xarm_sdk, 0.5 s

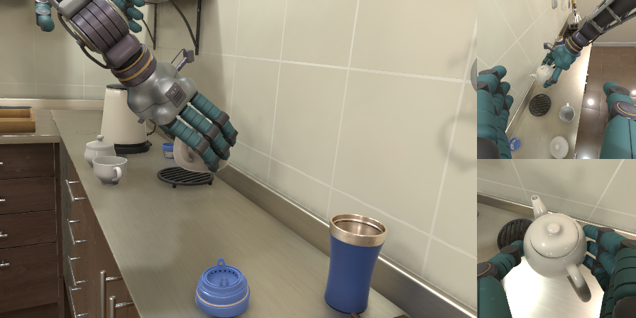R 892 21 1047, 68 23 -69, 31 -95 -1, 128, tips 0 -82 232, 37 65 234, 0 74 235, -37 69 235. L 692 262 1316, 36 -82 -45, -93 -30 -20, 202, tips 0 120 232, 37 -117 234, 0 -117 234, -37 -117 234. Camera 519 -858 1266, 46 85 -25, 88 -46 8
right.set_servo_cartesian([891.9, 20.7, 1047.3, -179.1, -46.1, 17.6])
right.set_gripper_position(539)
right.move_thumb(0.0, -81.8, 231.7)
right.move_index(36.8, 65.5, 234.5)
right.move_middle(0.0, 74.4, 234.8)
right.move_ring(-36.8, 68.9, 234.6)
left.set_servo_cartesian([692.4, 262.3, 1316.1, -155.7, -60.3, -93.7])
left.set_gripper_position(850)
left.move_thumb(0.0, 119.6, 231.8)
left.move_index(36.8, -116.9, 234.5)
left.move_middle(0.0, -116.9, 234.5)
left.move_ring(-36.8, -116.9, 234.5)

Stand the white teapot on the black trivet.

right.set_servo_cartesian([910.8, 132.6, 1025.7, -179.0, -46.4, 21.9])
right.set_gripper_position(478)
right.move_thumb(0.0, -49.8, 229.8)
right.move_index(36.9, 51.2, 233.6)
right.move_middle(0.0, 54.6, 233.6)
right.move_ring(-36.9, 51.1, 232.8)
left.set_servo_cartesian([692.2, 261.9, 1316.4, -155.6, -60.2, -93.8])
